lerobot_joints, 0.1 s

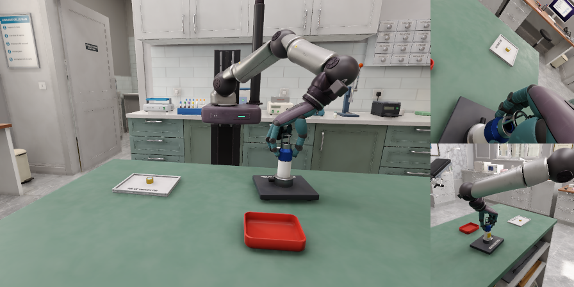R joints -47 66 -38 52 2 87 117, 607 211 955, 0 0 -100, -8 -100 0, 29, tips 15 26 124, 23 70 125, 6 69 125, -10 40 61, -21 40 55. Torso joints 719. Camera 1222 88 1131, -96 -11 -25, -11 99 1
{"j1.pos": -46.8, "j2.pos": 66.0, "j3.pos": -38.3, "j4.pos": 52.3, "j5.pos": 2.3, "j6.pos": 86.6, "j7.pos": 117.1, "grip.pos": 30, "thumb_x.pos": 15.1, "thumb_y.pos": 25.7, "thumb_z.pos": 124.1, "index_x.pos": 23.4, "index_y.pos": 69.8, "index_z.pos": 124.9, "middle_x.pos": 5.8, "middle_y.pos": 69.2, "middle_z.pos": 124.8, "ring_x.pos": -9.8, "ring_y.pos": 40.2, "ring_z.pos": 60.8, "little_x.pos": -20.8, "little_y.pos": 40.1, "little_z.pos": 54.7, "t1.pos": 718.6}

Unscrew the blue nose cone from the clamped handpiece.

{"j1.pos": -52.6, "j2.pos": 57.6, "j3.pos": -37.3, "j4.pos": 69.9, "j5.pos": -6.8, "j6.pos": 62.5, "j7.pos": 98.5, "grip.pos": 14, "thumb_x.pos": 15.9, "thumb_y.pos": 38.0, "thumb_z.pos": 121.1, "index_x.pos": 22.6, "index_y.pos": 63.2, "index_z.pos": 123.3, "middle_x.pos": 5.9, "middle_y.pos": 63.4, "middle_z.pos": 122.8, "ring_x.pos": -9.9, "ring_y.pos": 40.7, "ring_z.pos": 58.6, "little_x.pos": -20.8, "little_y.pos": 40.0, "little_z.pos": 52.9, "t1.pos": 718.6}
